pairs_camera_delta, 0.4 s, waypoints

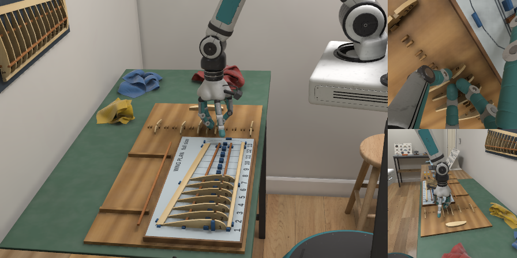R 67 -18 1781, 4 92 39, -99 -3 17, 12, tips 0 -14 147, 111 -36 131, 8 12 147, -8 11 147, -113 -36 129. Base. Camera 840, -5 -89 -46

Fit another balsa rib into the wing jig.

position x=+0 y=+5 z=+2 rotation rx=+0.0 ry=-0.1 rz=+0.1 grip=-1 index index_x=+2 index_y=-1 index_z=-3 middle middle_x=+0 middle_y=+0 middle_z=+0 ring ring_x=+0 ring_y=+0 ring_z=+0 little little_x=+0 little_y=+0 little_z=+0 | base forward=+0 left=+0 turn_left=+0.0
